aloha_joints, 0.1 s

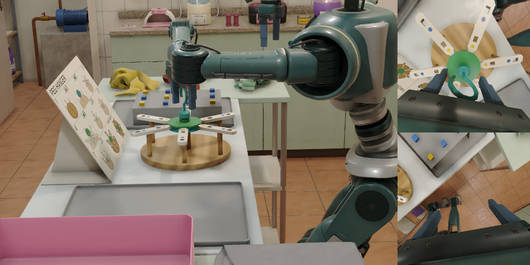R joints -12 128 23 116 -53 81 -145, 364 -313 275, 0 0 -100, 0 -100 0, 110. L joints 91 30 -85 93 -88 95 125, 480 108 163, 0 0 -100, -88 48 0, 73. Torso joints 377. Base. Camera -362 1761 697, 41 -85 -32, -90 -43 -3
[1.597, 0.524, -1.484, 1.629, -1.543, 1.665, 2.177, 0.66, -0.215, 2.231, 0.406, 2.019, -0.933, 1.407, -2.538, 1.00, 0.377, 0.000, 0.000, 0.000]

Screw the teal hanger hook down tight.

[1.597, 0.523, -1.485, 1.629, -1.544, 1.666, 2.640, 0.66, -0.215, 2.231, 0.405, 2.019, -0.934, 1.407, -2.538, 1.00, 0.377, 0.000, 0.000, 0.000]
